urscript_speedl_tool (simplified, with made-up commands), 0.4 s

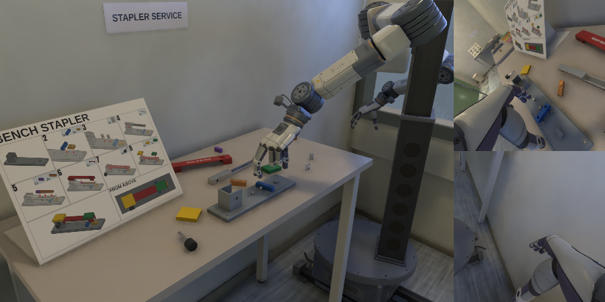R 710 630 1861, 0 100 0, -98 0 17, 96, tips 15 -12 123, 21 106 124, 4 106 125, -13 107 122, -28 104 102. L 129 459 988, 0 100 -1, 84 0 54, 83, tips 15 2 124, 24 -96 126, 6 -96 126, -10 -40 66, -22 -39 60. Base. Camera 1339, 0 38 93, 100 0 0

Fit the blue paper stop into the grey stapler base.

right: speedl(in_tool([0.000, 0.000, 0.000, 0.00, 0.00, 0.00]), a=5)
right: rq_move(0)
right: set_thumb([0.000, 0.000, 0.000])
right: set_index([0.000, 0.000, 0.000])
right: set_middle([0.000, 0.000, 0.000])
right: set_ring([0.000, 0.000, 0.000])
right: set_little([0.000, 0.000, 0.000])
left: speedl(in_tool([0.009, -0.013, -0.003, -0.01, 0.01, 1.06]), a=5)
left: rq_move(29)
left: set_thumb([0.000, 0.000, 0.000])
left: set_index([0.000, 0.000, 0.000])
left: set_middle([0.000, 0.000, 0.000])
left: set_ring([0.000, 0.000, 0.000])
left: set_little([0.000, 0.000, 0.000])
set_base([0.000, 0.000, 0.000])
